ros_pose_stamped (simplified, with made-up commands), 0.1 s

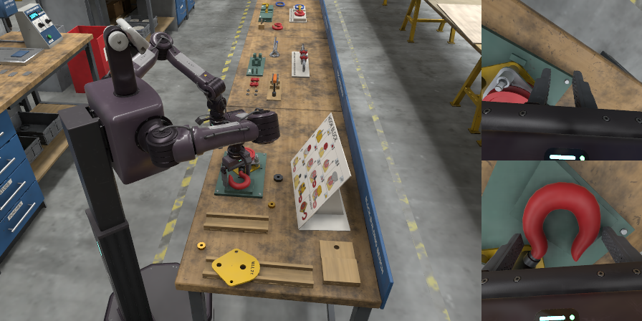R 421 -64 902, 0 0 -100, -100 -7 0, 110. L 462 150 940, 0 0 -100, 22 97 0, 30. Base. Camera -241 -1112 1920, 44 67 -60, 83 -55 -1
right_pose: {position: {x: 0.4208, y: -0.0638, z: 0.9023}, orientation: {x: -0.732, y: 0.682, z: -0.002, w: 0.001}}
right_gripper: {position: 0.1096}
left_pose: {position: {x: 0.4623, y: 0.1497, z: 0.9396}, orientation: {x: 0.113, y: 0.994, z: 0.001, w: 0.001}}
left_gripper: {position: 0.0296}
base: {forward: 0.0000, left: 0.0000, turn_left: 0.000}

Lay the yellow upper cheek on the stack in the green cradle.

right_pose: {position: {x: 0.4211, y: -0.0634, z: 0.9209}, orientation: {x: -0.732, y: 0.681, z: -0.002, w: 0.002}}
left_pose: {position: {x: 0.4778, y: 0.1421, z: 0.9463}, orientation: {x: 0.080, y: 0.997, z: -0.001, w: -0.001}}
left_gripper: {position: 0.0236}
base: {forward: 0.0001, left: 0.0000, turn_left: 0.000}
